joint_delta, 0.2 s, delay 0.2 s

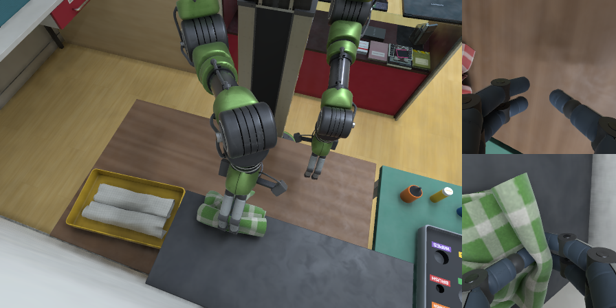R joints -32 27 85 0 -112 35, 625 64 336, 64 -3 -77, 77 -4 64, 0, tips 0 -8 143, 12 8 145, -12 10 146. L joints 4 -23 104 -1 -97 -5, 330 237 92, 40 -1 -91, -91 1 -40, 21, tips 0 20 145, 12 -18 146, -12 -18 147. Torso joints 833. Base. Camera 763 120 902, -45 -16 -88, -29 96 -2

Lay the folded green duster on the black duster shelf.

R541619311536507470499t500515492i500488494m500486494 Lt500500500i500499500m500500500
